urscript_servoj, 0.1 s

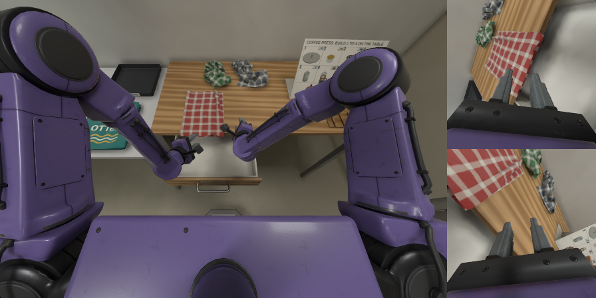R joints 115 5 32 116 1 81 54, 545 -77 959, 88 1 -47, 44 -36 82, 34. L joints 130 -1 13 138 -23 74 80, 454 127 961, 80 -26 -55, -60 -21 -77, 34. Torso joints 825. Base. Head 0 62. Camera 114 0 1522, 47 0 -88, 0 -100 0
servoj([2.0059, 0.0928, 0.5668, 2.0227, 0.0126, 1.4053, 0.9469]) # right
rq_move(163) # right
servoj([2.2712, -0.0098, 0.2332, 2.4085, -0.4074, 1.2968, 1.3964]) # left
rq_move(163) # left
set_torso([0.825])
set_base([0.000, 0.000, 0.0000])
set_head([0.0012, 1.0828])

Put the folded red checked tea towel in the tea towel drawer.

servoj([1.9974, 0.0041, 0.4995, 2.0578, -0.1695, 1.4568, 0.9514]) # right
servoj([2.1904, -0.0124, 0.0681, 2.3444, -0.6805, 1.4107, 1.3507]) # left
